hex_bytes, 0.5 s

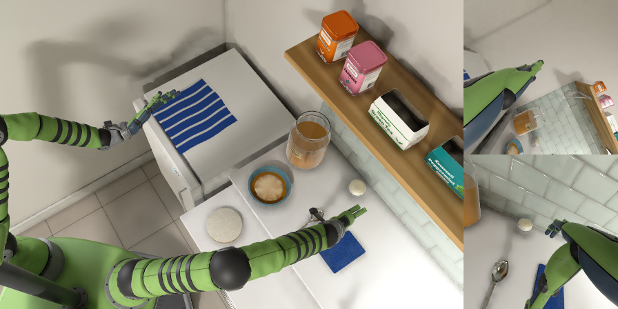R 349 1437 441, 0 99 15, 87 -7 48, 118, tips 15 -51 123, 23 134 126, 6 135 127. L -236 1218 739, 94 -16 -30, -30 2 -95, 31, tips 63 -122 85, 27 -162 112, 4 -174 119. Camera 1668, -1 89 45, 100 2 0

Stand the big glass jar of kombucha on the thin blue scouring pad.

A878A38247E7C938720008008008008008008008008008006A57D1B497B48BA6AABC9800800800800800800800800800
